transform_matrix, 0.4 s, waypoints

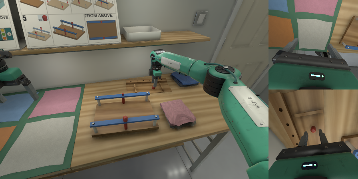R 801 -232 50, 1 0 -100, -100 -1 -1, 40. L 528 404 220, 0 0 -100, 1 -100 0, 110. Base. Head -7 38. Camera 142 -8 526, 78 -9 -62, -12 -99 0
right matrix: 0.009 -1.000 0.008 0.801 -1.000 -0.009 -0.001 -0.232 0.001 -0.008 -1.000 0.050; gripper: 0.040
left matrix: 1.000 0.006 0.002 0.528 0.006 -1.000 -0.004 0.404 0.002 0.004 -1.000 0.220; gripper: 0.110
base: 0.000 0.000 0.000
head: -0.118 0.658

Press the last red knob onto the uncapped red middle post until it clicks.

right matrix: 0.001 -1.000 0.009 0.801 -1.000 -0.001 -0.002 -0.233 0.002 -0.009 -1.000 0.036
left matrix: 1.000 0.006 0.002 0.528 0.006 -1.000 -0.004 0.403 0.002 0.004 -1.000 0.221
